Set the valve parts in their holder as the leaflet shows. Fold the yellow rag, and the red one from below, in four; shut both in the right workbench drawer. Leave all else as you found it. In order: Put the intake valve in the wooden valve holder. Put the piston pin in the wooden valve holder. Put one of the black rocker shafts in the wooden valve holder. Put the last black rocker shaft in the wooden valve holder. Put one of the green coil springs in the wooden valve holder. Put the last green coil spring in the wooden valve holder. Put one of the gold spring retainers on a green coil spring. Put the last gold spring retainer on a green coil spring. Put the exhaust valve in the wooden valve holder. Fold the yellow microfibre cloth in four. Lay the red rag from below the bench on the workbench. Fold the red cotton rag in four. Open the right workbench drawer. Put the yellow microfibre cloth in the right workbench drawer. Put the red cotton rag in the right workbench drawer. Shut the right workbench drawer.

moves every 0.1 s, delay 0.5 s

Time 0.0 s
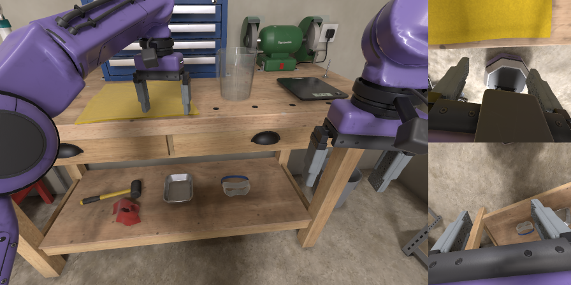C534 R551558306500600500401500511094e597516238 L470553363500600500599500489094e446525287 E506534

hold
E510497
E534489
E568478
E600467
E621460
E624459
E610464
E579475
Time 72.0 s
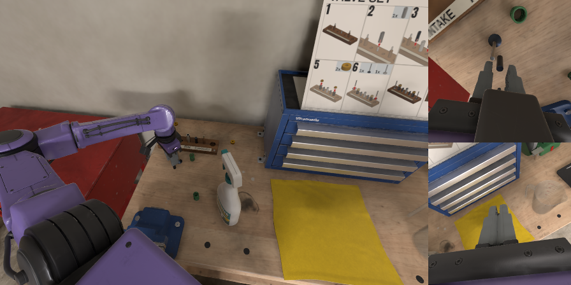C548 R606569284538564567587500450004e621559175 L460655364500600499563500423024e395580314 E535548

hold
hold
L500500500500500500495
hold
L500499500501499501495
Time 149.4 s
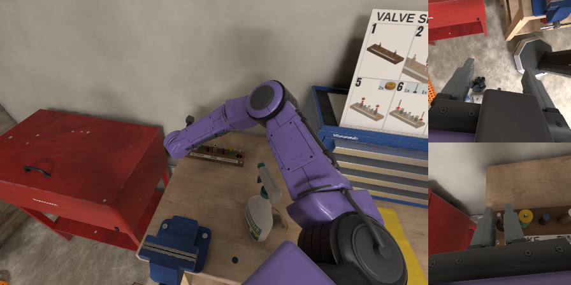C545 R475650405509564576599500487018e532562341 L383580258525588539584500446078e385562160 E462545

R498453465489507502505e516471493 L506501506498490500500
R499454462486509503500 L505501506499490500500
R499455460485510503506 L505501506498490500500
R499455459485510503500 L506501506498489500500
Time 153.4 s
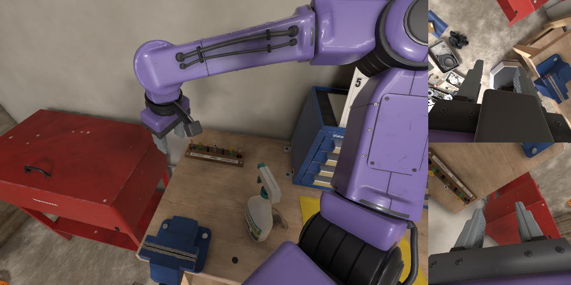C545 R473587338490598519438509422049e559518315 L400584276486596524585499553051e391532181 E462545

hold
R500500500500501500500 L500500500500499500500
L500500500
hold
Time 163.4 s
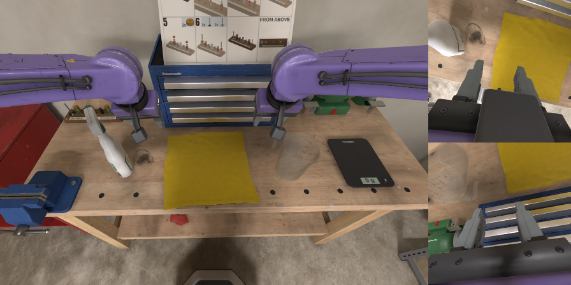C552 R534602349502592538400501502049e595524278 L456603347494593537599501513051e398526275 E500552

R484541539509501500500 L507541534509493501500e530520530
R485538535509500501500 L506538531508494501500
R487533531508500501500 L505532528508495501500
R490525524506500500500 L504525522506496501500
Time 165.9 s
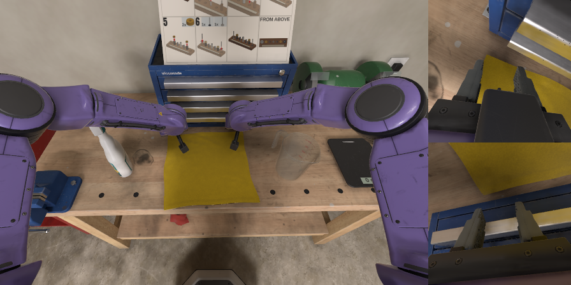C552 R522649387503582557400500505049e566554306 L459650382482582554595500531051e424552304 E500552

R500507502 L500507502
hold
hold
hold
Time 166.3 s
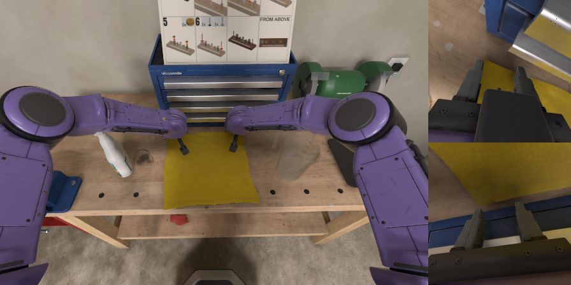C552 R522657390503582557400500505049e564561307 L458657385482582554595500531051e426557306 E500552

L499500500
R500502500 L500501500
R500503500
L500502500
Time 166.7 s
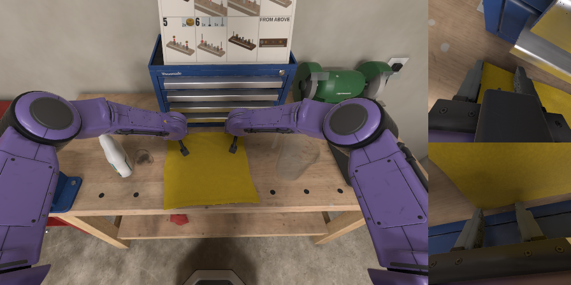C552 R522659392503582557400500505049e563564308 L458659386483582555595500531051e427560306 E500552

R500502500
R500501500500501500500
R500502500 L500499500
L500499500500500500497
hold
R500501500 L500500500
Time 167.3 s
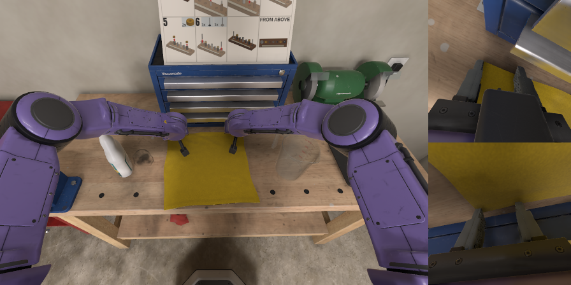C552 R522660391503582557400500505049e563565308 L458660386483582554595500531051e427560306 E500552

hold
R500502500
hold
hold
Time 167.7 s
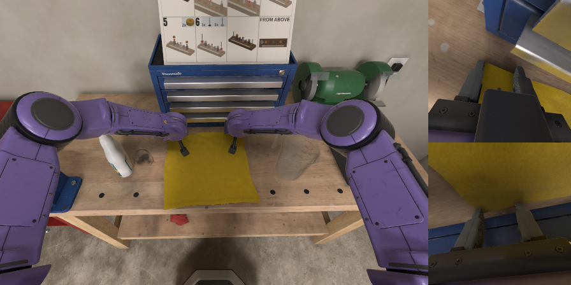C552 R522661392503582557400500505049e563565308 L458660386483582555595500531048e427560307 E500552

hold
R500502500 L500502500
L500503500
L500504500
R500503500
L500503500
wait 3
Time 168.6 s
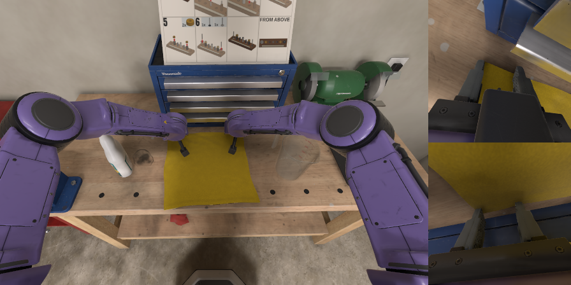C552 R522661392503582557400500505049e563565308 L458660386482582555595500531048e428561307 E500552

hold
R500503500499500500494 L500503501500500500494
R499504500 L501503501
R498504500500500500495 L502503501499500500495
R497503500 L503503501
R497503500500500500495 L503503502499500500495
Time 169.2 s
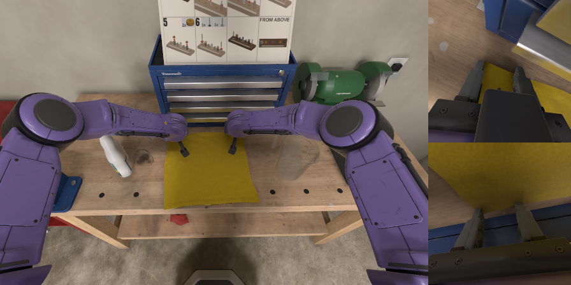C552 R522661392503582558400500505049e562565308 L458661386482582555595499531048e428561307 E500552

R496503501 L504503502
R496503501499500500495 L504503502500500500495
R496503501 L504503502
R496503500499500500495 L503503501500500500495
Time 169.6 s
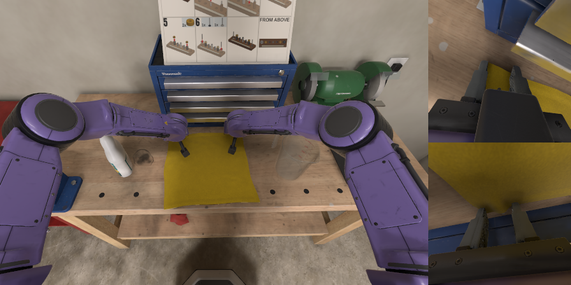C552 R521661392503582558400500505039e562566309 L458661386482582555595499531037e428561307 E500552

R496503501 L503503501
R496503501500500500495 L503503501500500500495
R496503501 L504503502
R497503500500500500494 L504503502499500500495
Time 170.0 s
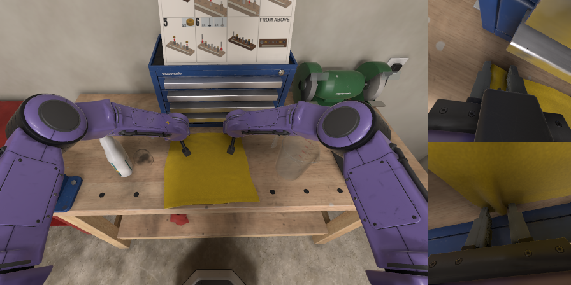C552 R520661392503582558400500505029e561566309 L460661387482582555595500531028e429561307 E500552

R496503500 L504503502
R497503501499500500496 L503503502499500500496
R496503501 L504503502
R496503501499500500497 L504503502500500500497
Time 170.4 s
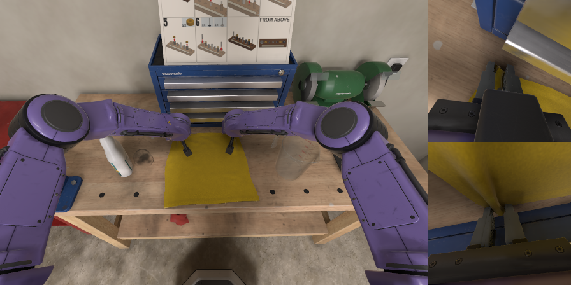C552 R519661392503582558400500506019e560566309 L461661387482582555595500531018e430562308 E500552

hold
R497503501 L503503501
L502503501
hold
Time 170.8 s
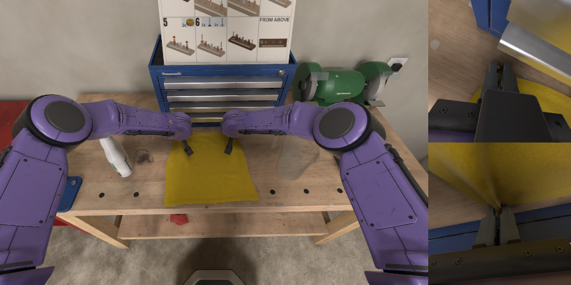C552 R518661392503582558400500506010e560566309 L461661388482582554595500532010e431562308 E500552

R498503500
L501503501
R498503500500499500500
hold
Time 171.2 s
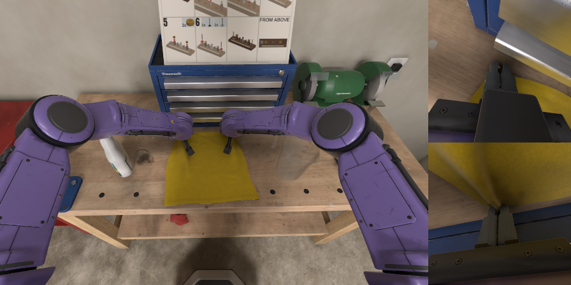C552 R517661392503582557400500506006e559567309 L462661388482582555595500532007e432562308 E500552

hold
hold
hold
hold
hold
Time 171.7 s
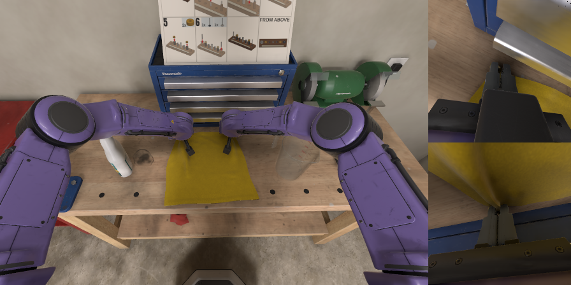C552 R517661392503582557400500505006e559567309 L463661388482582555595500532007e432562308 E500552

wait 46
R500492497 L501492497500502500500
R500481493500499500500 L502481493501504500500
R501471488501499500500e513470496 L502471489501505500500e485473493
R502466484502499500500 L502467484502505500500
R502466480502499500500 L502466481502505500500
R502468479502499500500 L503467479502505501500
R502471477502499500500 L503470478502504501500
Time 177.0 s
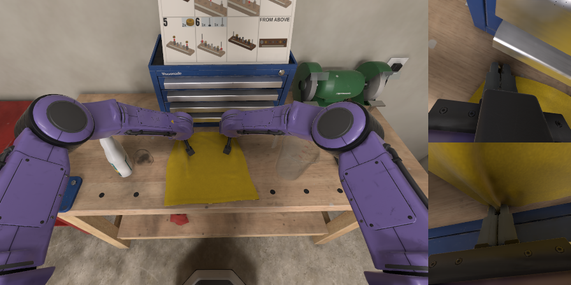C552 R517659391503582557400500505006e560564308 L463659386483582555595500530006e431560307 E500552

R502472476502499500500e514469489 L503472476501504501500
R503474473502499500500 L503474473502504500500e485475486
R503475471502499500500 L503476471502505500500e484477486
R503478469502499500500 L504479469502505500500e485479485
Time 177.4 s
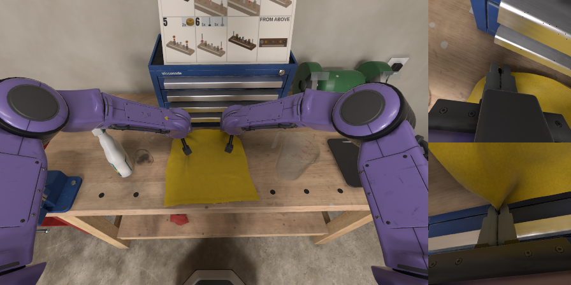C552 R517648385502580559400500503006e564553306 L464648381486580558597499524006e426550304 E500552

R502481467 L504481468502505501500e489480486
R503484466502499500500 L504484467502505501500e489481486
R503487467 L504487468502504501500e490484487
R503491476 L503491476501503500500e493489491
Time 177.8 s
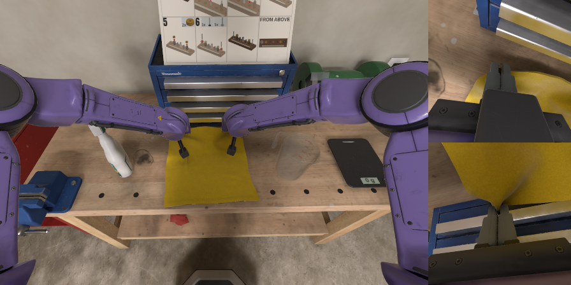C552 R518639377501579562400500502006e569543302 L465639372489579560598499519005e421541299 E500552

hold
hold
hold
hold
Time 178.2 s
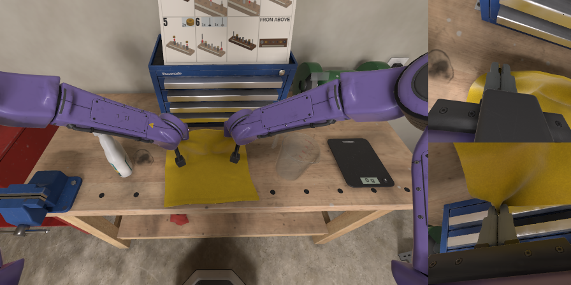C552 R519633366500577563400500501006e573535297 L466633362492577563599500514005e418535294 E500552

hold
hold
hold
hold
